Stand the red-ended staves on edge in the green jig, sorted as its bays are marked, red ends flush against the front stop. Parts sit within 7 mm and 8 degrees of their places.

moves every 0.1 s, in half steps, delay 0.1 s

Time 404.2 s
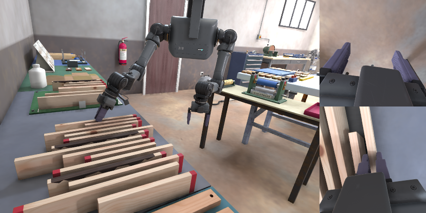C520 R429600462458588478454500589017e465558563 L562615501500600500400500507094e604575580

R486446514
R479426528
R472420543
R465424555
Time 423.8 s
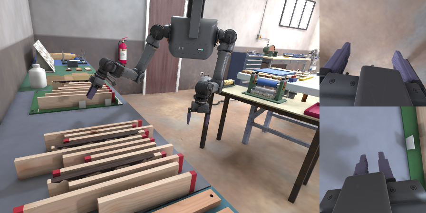C520 R402590511456587477453499588026e461572603 L562615501500600500400500507094e604575580

R540500397
R540500396501498498500
R542504398501498496500
R539508406
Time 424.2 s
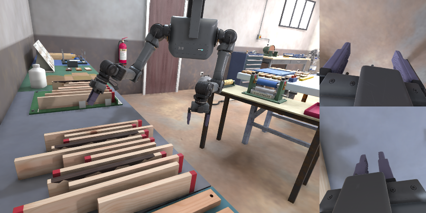C520 R410591488457587478453499588026e457566587 L562615501500600500400500507094e604575580

R535512417
R524512441501500498500
R516508463
R506502483
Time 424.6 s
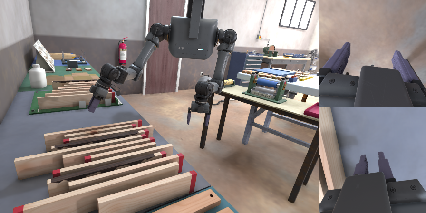C520 R417593472458588479453499588026e459560571 L562615501500600500400500507094e604575580

hold
hold
hold
B501501500
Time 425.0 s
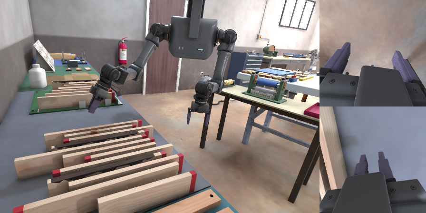C520 R417593471458588478453500588026e460559569 L562615501500600500400500507094e604575580

B508505500
B520513500
B532522500
B540528500
